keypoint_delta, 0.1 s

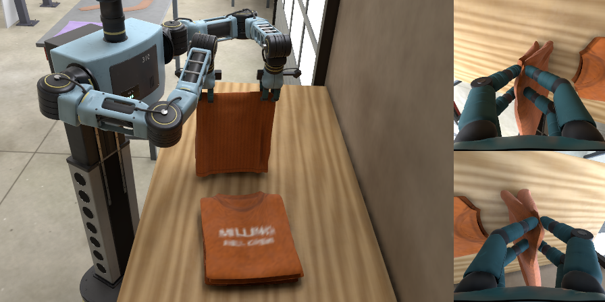R -56 689 1210, -1 96 28, -6 -28 96, 0, tips 18 5 128, 19 21 129, -19 13 128, -19 -7 126. L 157 689 1222, -2 96 27, 6 27 -96, 2, tips 19 0 130, 19 -18 131, -19 -23 130, -19 -3 129. Base. Camera 1018, 2 60 80, 100 -3 0

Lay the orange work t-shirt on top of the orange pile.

R499500501500498504501501495t500523483i500460476m500468479r500527481 L499500501500498504501500495t500472479i500546467m500540477r500465467 B508492502
